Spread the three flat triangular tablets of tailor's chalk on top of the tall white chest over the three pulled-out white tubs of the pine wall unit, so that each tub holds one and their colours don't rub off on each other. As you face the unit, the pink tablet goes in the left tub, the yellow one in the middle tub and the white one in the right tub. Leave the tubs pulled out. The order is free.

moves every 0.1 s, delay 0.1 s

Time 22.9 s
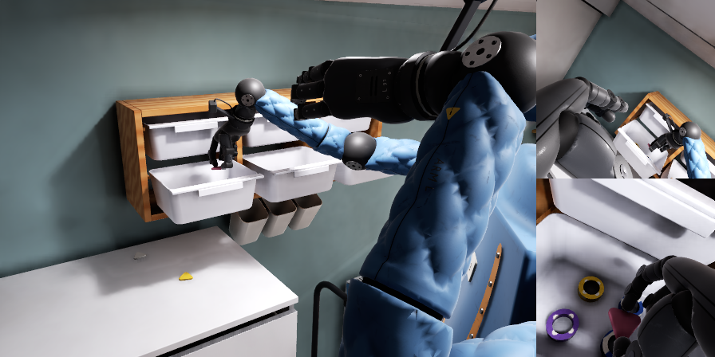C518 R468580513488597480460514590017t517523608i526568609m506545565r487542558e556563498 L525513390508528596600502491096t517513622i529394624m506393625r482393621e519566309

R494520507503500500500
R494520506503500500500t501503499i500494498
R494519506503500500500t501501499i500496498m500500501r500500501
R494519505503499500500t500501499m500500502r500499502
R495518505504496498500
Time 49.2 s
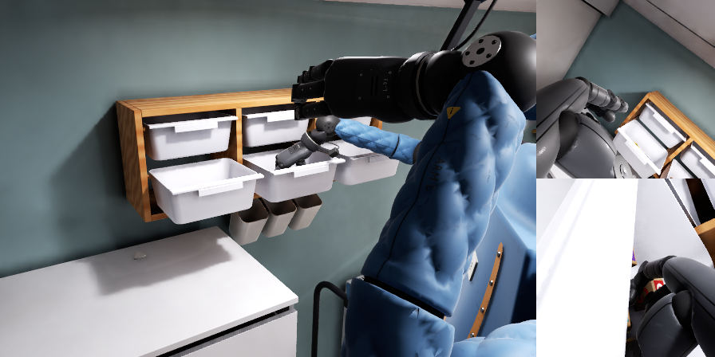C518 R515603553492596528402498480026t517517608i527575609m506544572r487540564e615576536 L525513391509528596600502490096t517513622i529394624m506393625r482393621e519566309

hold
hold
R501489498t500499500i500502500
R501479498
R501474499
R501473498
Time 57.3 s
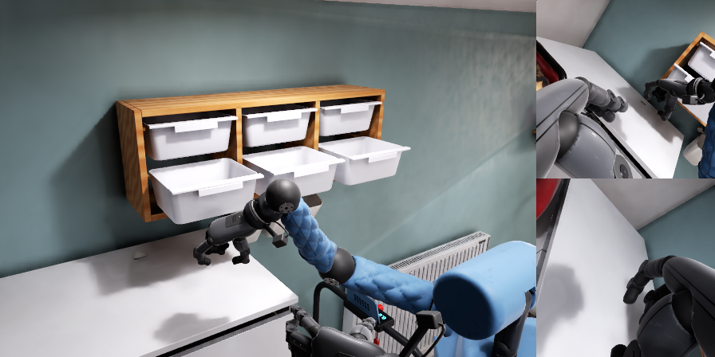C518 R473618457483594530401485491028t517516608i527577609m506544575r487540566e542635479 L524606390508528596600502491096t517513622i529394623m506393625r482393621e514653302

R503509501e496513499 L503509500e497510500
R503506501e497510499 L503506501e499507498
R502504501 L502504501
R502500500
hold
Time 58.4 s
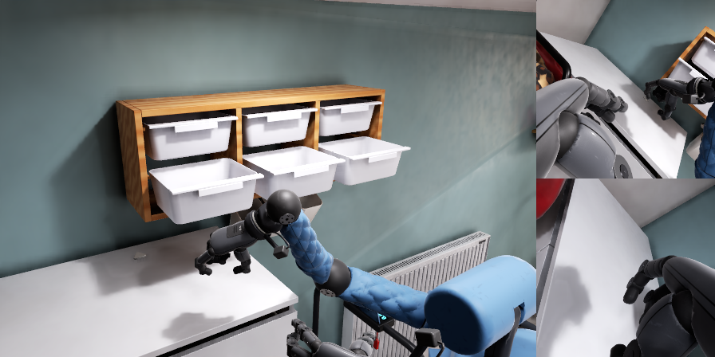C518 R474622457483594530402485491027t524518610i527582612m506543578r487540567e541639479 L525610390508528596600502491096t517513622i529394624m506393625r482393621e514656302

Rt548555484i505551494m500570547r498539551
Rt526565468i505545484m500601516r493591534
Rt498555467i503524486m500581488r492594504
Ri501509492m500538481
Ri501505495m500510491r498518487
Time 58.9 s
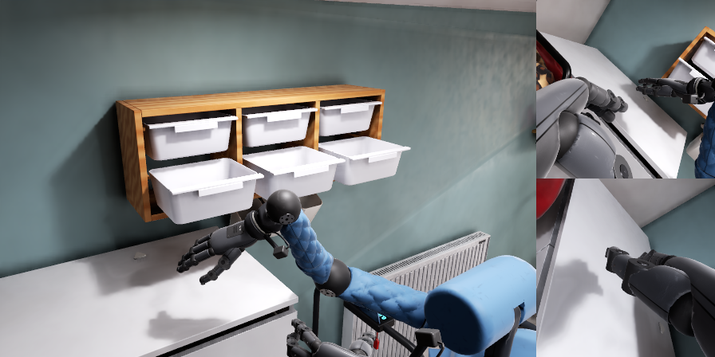C518 R474622457483594530401485491028t565598577i533639600m506646609r479636605e541639479 L525610390508528596600502491096t517513622i529394624m506393625r482393621e514656302

Rt494505498m500507493r499507493
Rt495503499r499505494
Rt497502499e505493509
Re508486515
Re510484516
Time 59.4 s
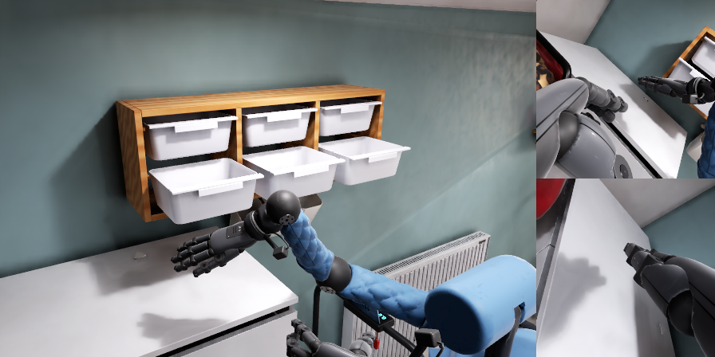C518 R474621457483594531401485491028t558603574i533643597m506653602r478644597e543636482 L525610390509527596600502491096t517513622i529394623m506393625r482393621e514656301

Re511484515
Re512484514
Re512481511
Re513481510
Re513481508
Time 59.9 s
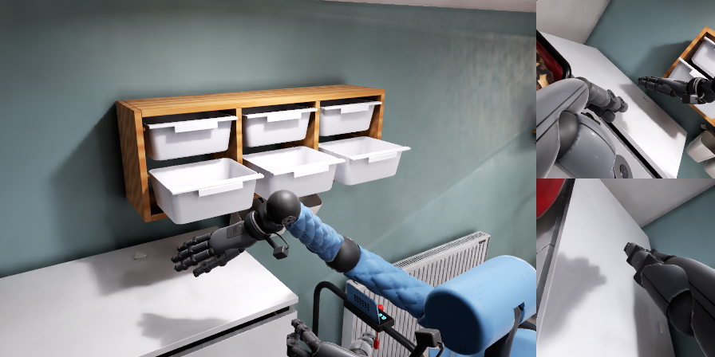C518 R474622457483594531401486491028t558603574i533643597m506653602r478644597e550626490 L525610390509528596600502490096t517513622i529394623m506393625r482393621e514656302

Re514482507
Re514481505
Re514482503
Re515481501
Re515481499
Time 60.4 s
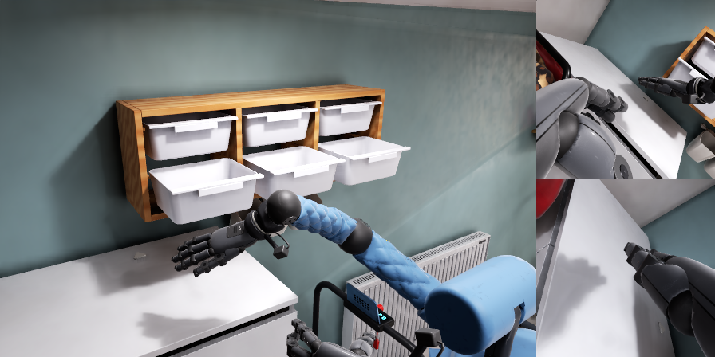C518 R474622457483594531401485491028t558603574i533643597m506653602r478644597e558614492 L525610390508528596600502491096t517513622i529394623m506393625r482393621e514656302

Re514481497
Re513482495
Re513482493
R502499500e513483491
Re513483490
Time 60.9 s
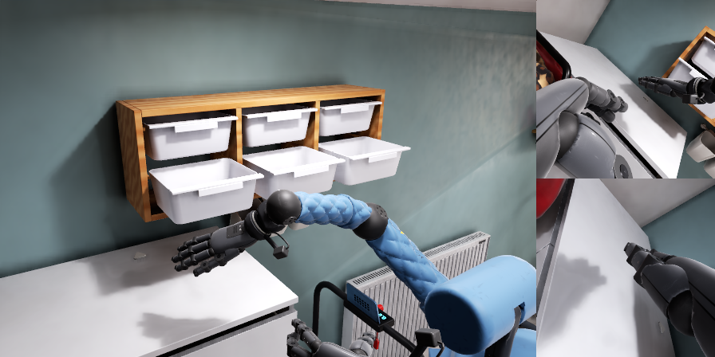C518 R474622457483594531402485491028t558603574i533643597m506653602r478644597e566604489 L525610390508528596600502491096t517513622i529394624m506393625r482393621e514656302

Re512484488
Re512485486
R502499501e508490489
Re502496495
hold
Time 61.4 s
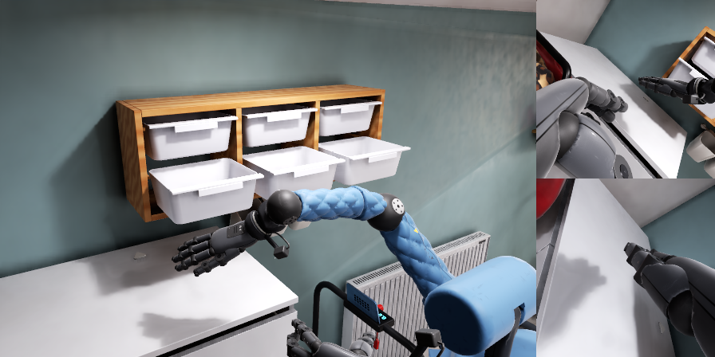C518 R474622457483594531402485491028t558603574i533643597m506653602r478644597e572597484 L525610390509528596600502490096t517513622i529394623m506393625r482393621e514656302

hold
hold
R498502509
R495507519499500501500
R492513529498501502500
R491518536496503503500
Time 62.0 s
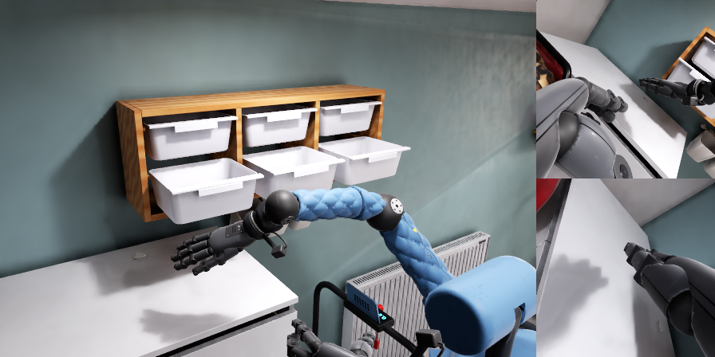C518 R472624463482594530402484491028t558603574i533643597m506653602r478644597e572599489 L525610390508528596600502491096t517513622i529394623m506393625r482393621e514656302

R492522541494505505500e504512527
R493524544493505507500e506516533
R493525544492506509500e505523536
R492526544491507509500e505524533
R491525544490507509500e505522528
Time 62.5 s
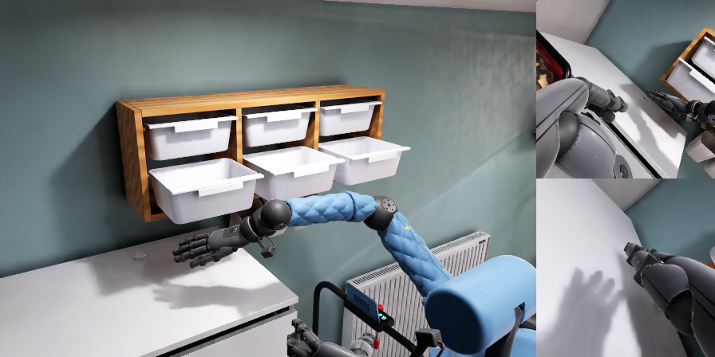C518 R466637485473594520404472504028t558603574i533643597m506653602r478644597e575609507 L525610390508528596600502491096t517513622i529394623m506393625r482393621e514656302

R490523543490507510500e503526527
R488522543491507509500e499530524
R485521543492507508500
R480518542493506508500
R476515539494504507500
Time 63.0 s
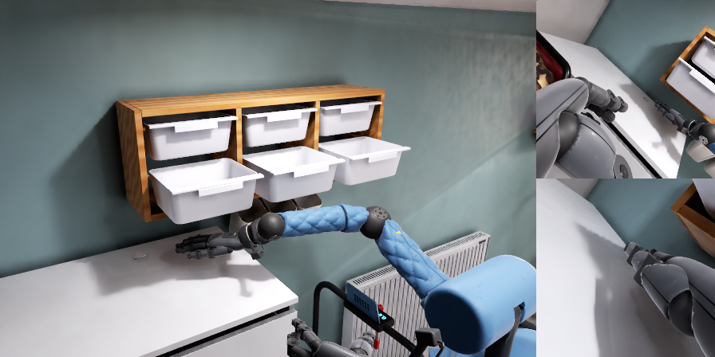C518 R457650509460591507411459522028t558603574i533643597m506653602r478644597e574623518 L525610391508528596600502491096t517513622i529394623m506393625r482393621e514656302

R474510534496503505500
R474507528498502503500
R475503520
R478501515
R484499510
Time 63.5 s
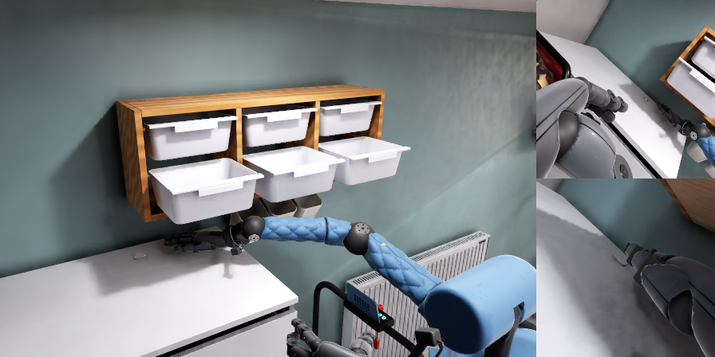C518 R442655525455589504415456528028t558603574i533643597m506653602r478644597e561634513 L525610391508528596600502491096t517513622i529394624m506393625r482393621e514656302

R490499506
R496498502
R500499500
hold
hold
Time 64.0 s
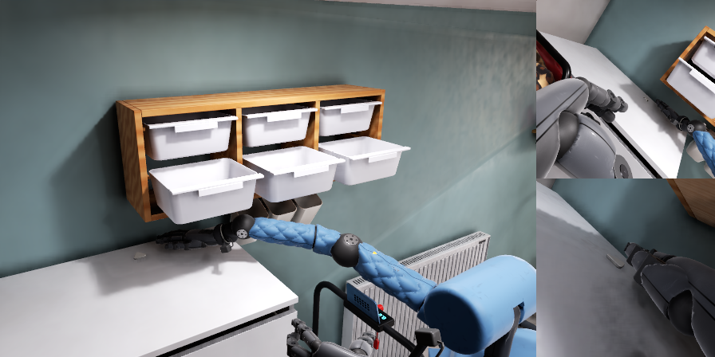C518 R438656528455589504415455528028t558603574i533643597m506653602r478644597e557636509 L525610390508528596600502491096t517513622i529394623m506393625r482393621e514656302

hold
hold
R503498499
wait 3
Re497499496
Re497494494
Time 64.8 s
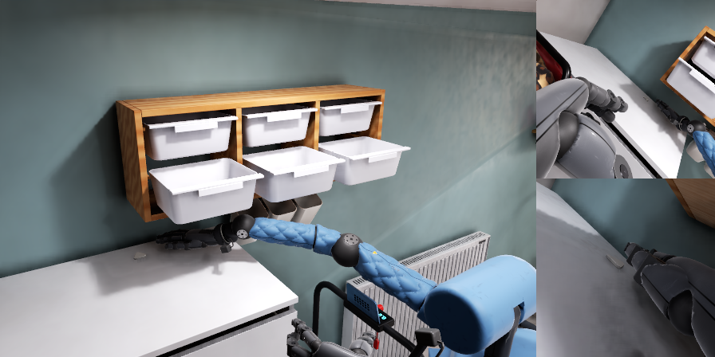C518 R438656528454589504415455528028t558603574i533643597m506653602r478644597e557636509 L525610390508528596600502491096t517513622i529394623m506393625r482393621e514656302

Re497492493
R503498499500500500500e497491492
Re497493492
hold
Re496497493
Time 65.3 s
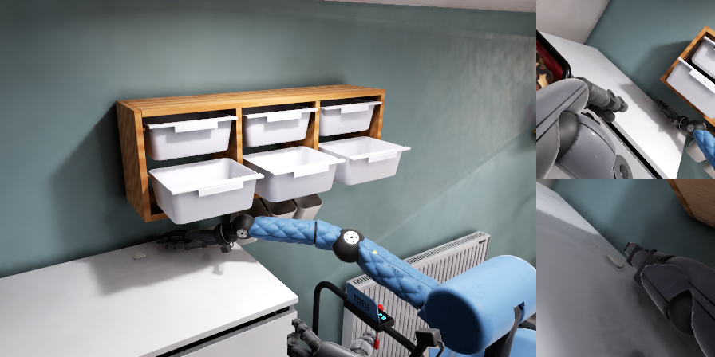C518 R438656528455589504415455527028t558603574i533643597m506653602r478644597e557631506 L525610390509528596600502491096t517513622i529394623m506393625r482393621e514656302

Re496495491
Re496495491
L502498499
Re496500494
R502499500
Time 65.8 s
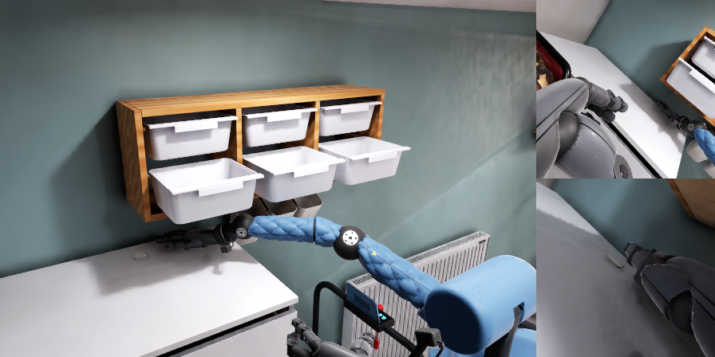C518 R438656528455589504415455527028t558603574i533643597m506653602r478644597e556627503 L525610390509528596600502490096t517513622i529394623m506393625r482393621e514656302

hold
hold
R503499499
hold
R497499494499502500500
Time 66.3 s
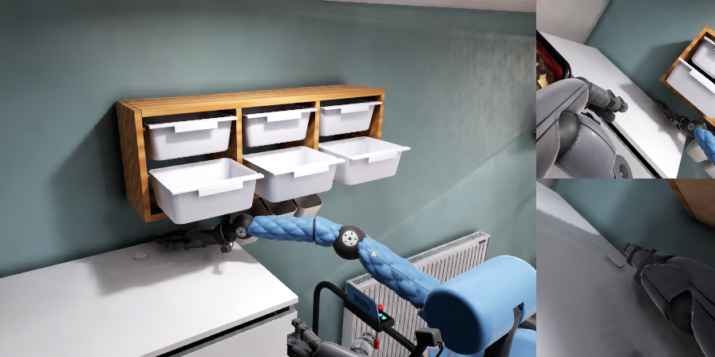C518 R438656528455589504415455527028t558603574i533643597m506653602r478644597e556627503 L525610390508528596600502491096t517513622i529394623m506393625r482393621e514656302

R490500487499503500500
R486503483499503500500
R487504484499503500500
R490506486499503500500e484519485
R492507487499503500500e485520486
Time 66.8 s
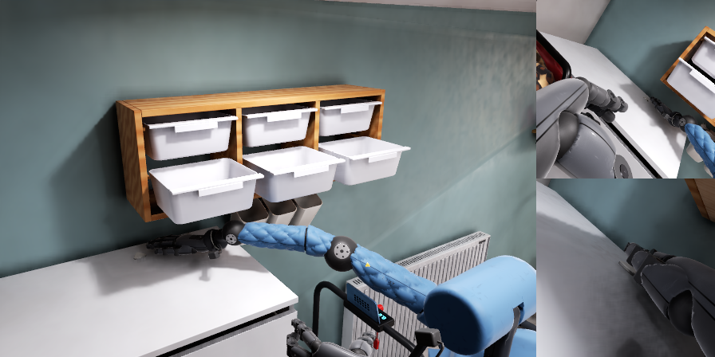C518 R431657521455589504416457533028t558603574i533643597m506653602r478644597e550631496 L525610390508528596600502491096t517513622i529394624m506393625r482393621e514656302

R494507490500503500500e486520487
R495506491500502500500
R497505494
R500503495500501501500
R502501497
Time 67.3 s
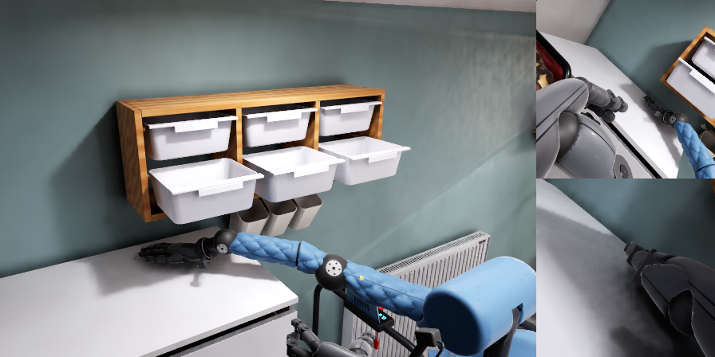C518 R426662516456590505417457537028t558603574i533643597m506653602r478644597e543641488 L525610390509528596600502491096t517513622i529394623m506393625r482393621e514655302

hold
hold
hold
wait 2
R505502499
R505505500501499499500
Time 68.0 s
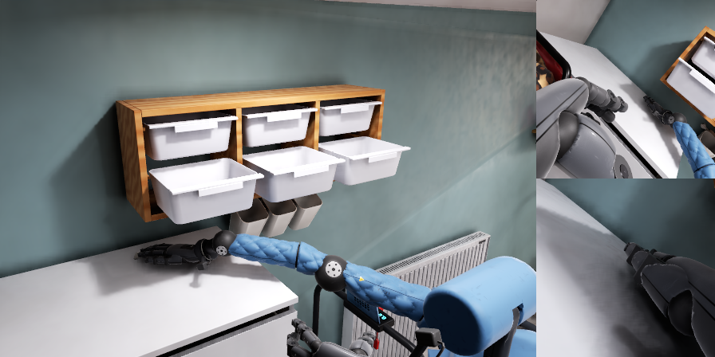C518 R426662517455589506418457537028t558603574i533643597m506653602r478644597e544640489 L525610390509528596600502491096t517513622i529394624m506393625r482393621e514656302

R505504501
R503503499
Rm500499501
R504501498
Rm500498502
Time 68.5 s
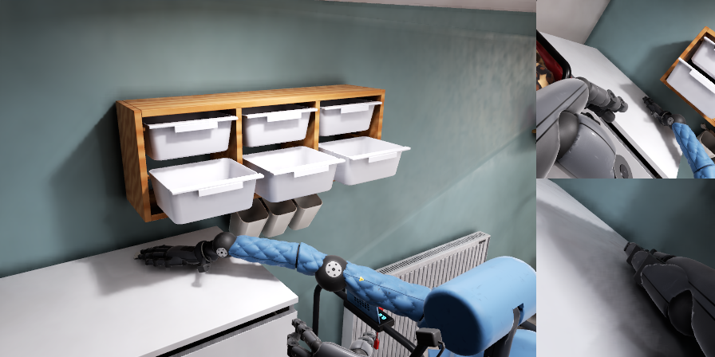C518 R426663517456590506417457536029t558603574i533643597m506655599r478644597e543641489 L525610390508528596600502491096t517513622i529394623m506393625r482393621e514656302

Rm500497503
Rm500496504
hold
Rm500497504
Rm500497504
hold
R508499497500500499500m500496505
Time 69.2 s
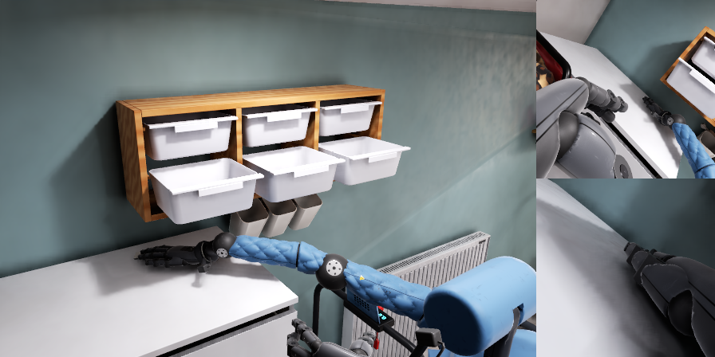C518 R426663517456589506417457536029t558603574i533643597m506654600r478644597e544641489 L525610390509528596600502491096t517513622i529394624m506393625r482393621e514656302

R513499495500500498500
R519498493499500497500m500495506
R522497491498500496500e516477514
R525497490498500495500e517480515
R527497489498500495500m500495505e518480514
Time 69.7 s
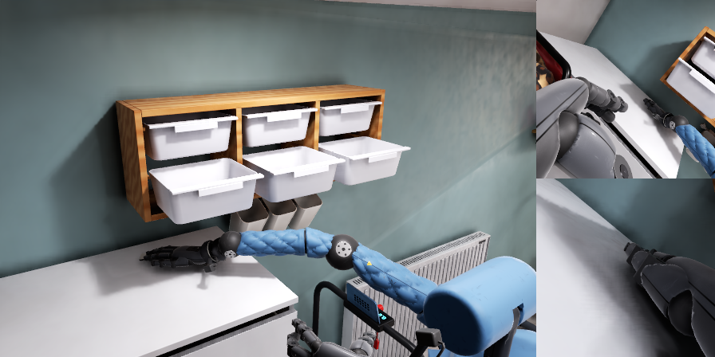C518 R434662514459591506416460536029t558603574i533643597m506654601r478644597e554626497 L525610390509528596600502490096t517513622i529394624m506393625r482393621e514656302

R530497487498500495500e521482516
R532497486498500494500m500495506e522486517
R534497485498500494500e522490518
R535497484498500494500e522493519
R536498484498500495500m500496505e522497520
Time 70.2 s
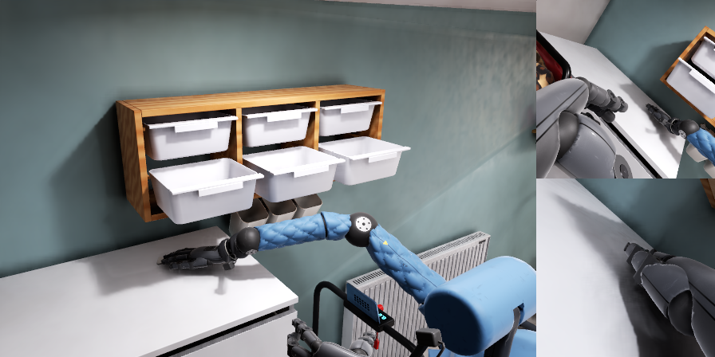C518 R450660507467594504413468537029t558603574i533643597m506654601r478644597e567616507 L525610390509528596600502490096t517513622i529394623m506393625r482393621e514656302

R536498484498500495500m500496504e522500520
R537499484m500495505e521504521
R537500484m500495505e521508522
R537501484m500494505e520511521
R537501484e518512519
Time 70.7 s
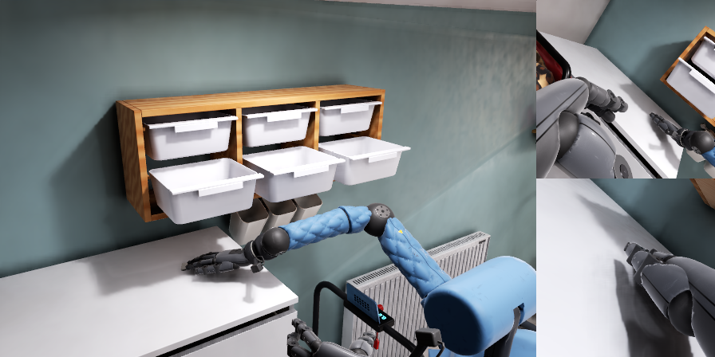C518 R468659499470595503412471537028t558603574i533643597m506653601r478644597e578617517 L525610390509528596600502490096t517513622i529394624m506393625r482393621e514656302

R537501484m500495505
R536501484m500494506
R535501484
R533501485m500494507
R532502486
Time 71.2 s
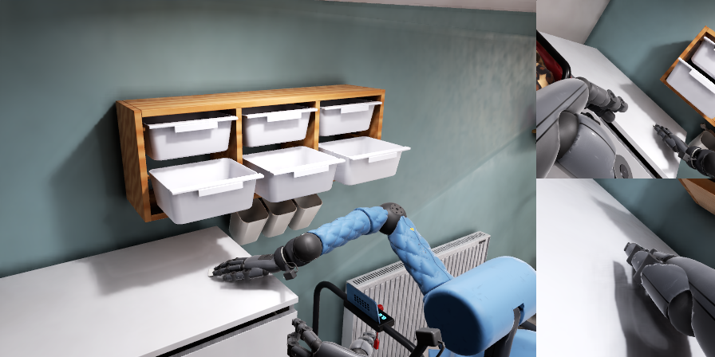C518 R489659490470595503412471538027t558603574i533643597m506651602r478644597e592620526 L525610390509528596600502490096t517513622i529394623m506393625r482393621e514656302

R530502487
R528502488m500496504
R526502489e508506506
R523502490m500497504
R519502491
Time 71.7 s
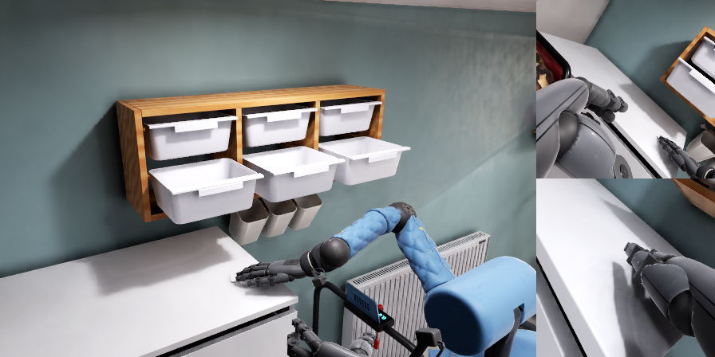C518 R504659484470595503412471538028t558603574i533643597m506652602r478644597e598622529 L525610390509528596600502490096t517513622i529394623m506393625r482393621e514656302

R516501492
R513500494
R507494497m500495505
R502485499498499498500m500495505
R499472500497497496500m500496504
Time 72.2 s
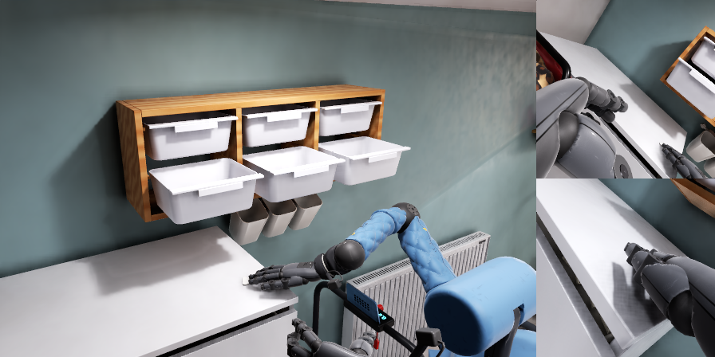C518 R510658481471596502412472538027t558603574i533643597m506650605r478644597e600621529 L525610390509528596600502490096t517513622i529394624m506393625r482393621e514656302

R498461501496495495500m500502497e502489494
R497452500495494494500m500504495e498489493
R497446500494494494500e490492493
R496445501494493494500m500502498e486490490
R496445501494493494500m500501499e486485485
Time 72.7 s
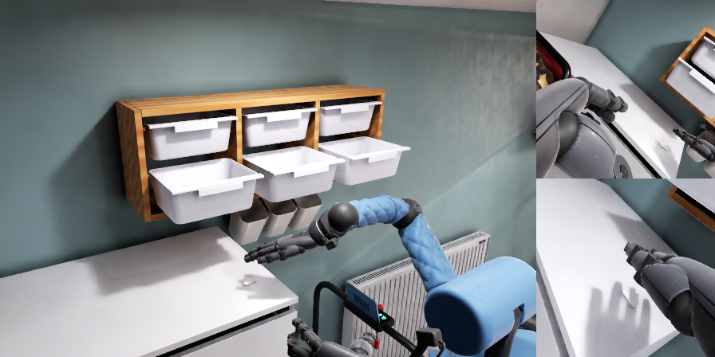C518 R509637481480598492407483531028t558603574i533643597m506652602r478644597e599617526 L525610390508528596600502491096t517513622i529394623m506393625r482393621e514656302

R496446499493492495500e485484483
R495446496490491497500e483485482
R494449494488490499500e481488483
R493454492486490501500e480491483
R489470488486492500500
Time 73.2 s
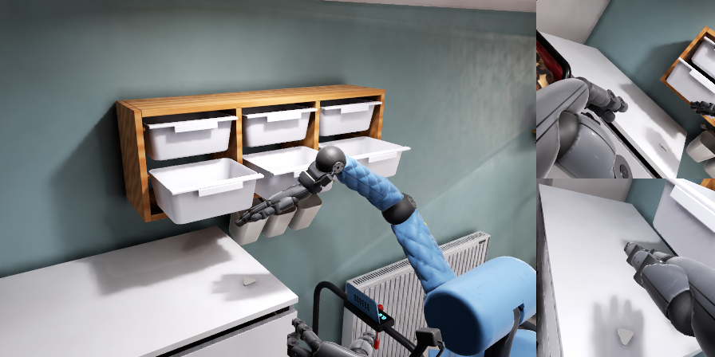C518 R506608479491596474401495516028t558603574i533643597m506653601r478644597e591609517 L525610390508528596600502491096t517513622i529394624m506393625r482393621e514656302

R484490487488495498500
R483513497496501495500
R484531511504506494500
R488535518507508496500
R492532519507508498500e502507508
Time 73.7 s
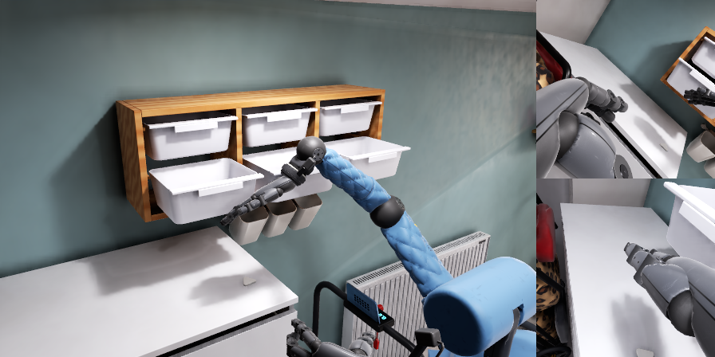C518 R498607477498592461401503513028t558603574i533643597m506653601r478644597e582609513 L525610390508528596600502491096t517513622i529394624m506393625r482393621e514656302

R495530518507507500500e506507510
R496528518506507502500
R496528518505507503500
R496529518505506504500
R497527517504506505500
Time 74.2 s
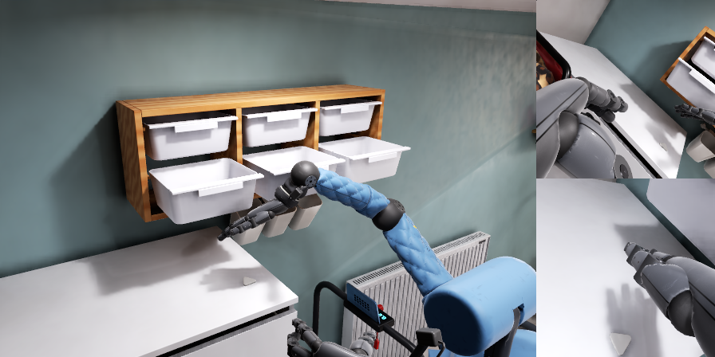C518 R493626488492596474404500528028t558603574i533643597m506653601r478644597e587616521 L525610390509528596600502490096t517513622i529394624m506393625r482393621e514656302

R497526517504506505500
R498522514503505504500e508509509
R499517511503504503500
R500509506502502502500
hold
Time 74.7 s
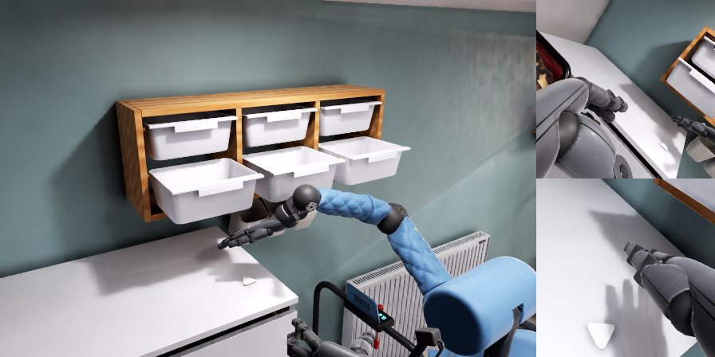C518 R491639497483597481407490536028t558603574i533643597m506653601r478644597e591621526 L525610390509528596600502491096t517513622i529394624m506393625r482393621e514656302

hold
hold
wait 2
R500498500
hold
hold
